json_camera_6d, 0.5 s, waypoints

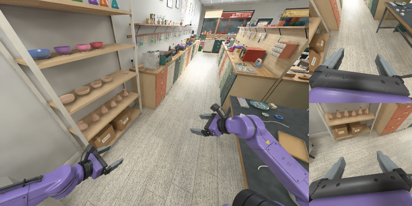R 232 109 550, -45 13 88, 65 -63 42, 94. L -206 262 524, 49 1 87, 78 44 -44, 94. Base. Camera 753, 0 -80 -59
{"right": {"position": [0.232, 0.109, 0.550], "rotation": [-0.610, -0.766, -0.203, 0.651, -0.630, 0.423], "gripper": 0.094}, "left": {"position": [-0.206, 0.262, 0.524], "rotation": [0.387, -0.899, -0.206, 0.783, 0.439, -0.442], "gripper": 0.094}, "base": [0.000, 0.000, 0.000]}

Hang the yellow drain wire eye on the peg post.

{"right": {"position": [0.232, 0.110, 0.552], "rotation": [-0.609, -0.767, -0.203, 0.651, -0.630, 0.424], "gripper": 0.094}, "left": {"position": [-0.204, 0.262, 0.524], "rotation": [0.388, -0.898, -0.206, 0.782, 0.440, -0.442], "gripper": 0.094}, "base": [0.132, -0.020, -0.316]}
